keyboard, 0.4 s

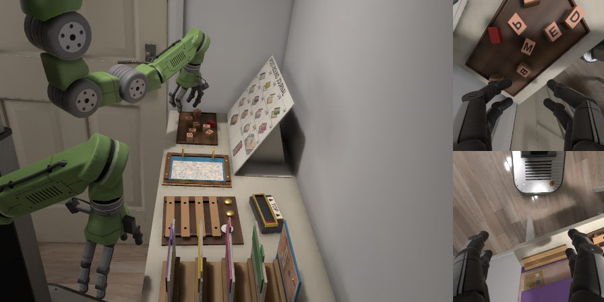R -178 641 555, 0 100 0, 30 0 95, 126, tips 18 -74 147, 18 74 147, -18 74 147, -18 -74 147. L -102 658 1341, -14 98 12, -70 -1 -72, 57, tips 18 38 147, 18 -35 147, -18 -35 147, -18 35 147. Base. Camera 743, 5 54 84, 100 -8 0

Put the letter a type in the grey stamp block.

L> d25 f6 w54 i2 e8 j2 x5 thumb 0 -2 0 index 0 -3 0 middle 0 -3 0 ring 0 2 0
